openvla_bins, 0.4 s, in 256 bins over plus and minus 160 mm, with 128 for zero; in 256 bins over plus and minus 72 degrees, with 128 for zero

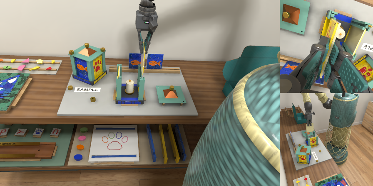R 16 -196 838, -7 77 63, -100 -2 -9, 6. Camera 1512, 7 -77 -64

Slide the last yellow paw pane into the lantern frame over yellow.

125 159 154 128 128 128 0
